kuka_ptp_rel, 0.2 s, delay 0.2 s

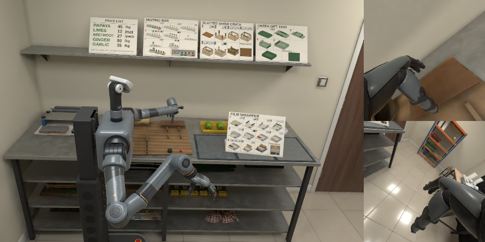R joints 4 61 3 138 48 -88 41, 489 -303 201, 0 0 -100, 100 -1 0, 96, tips 16 -10 123, 29 103 124, 6 104 125, -18 104 121. L joints 2 65 10 63 27 -72 69, 385 824 71, -1 3 -100, 2 -100 -3, 96, tips 17 12 122, 29 -106 123, 6 -106 124, -18 -107 121. Torso joints 675. Base. Camera 280 -1417 1131, 8 90 -43, 100 -6 6

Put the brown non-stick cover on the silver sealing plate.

R: PTP_REL {A1 -0.07, A2 -0.01, A3 0.07, A4 0.02, A5 0.01, A6 0.02, A7 -0.03}
R: GRIP(95.5)
L: PTP_REL {A1 0.77, A2 -1.10, A3 -1.21, A4 -1.75, A5 -0.87, A6 1.74, A7 0.50}
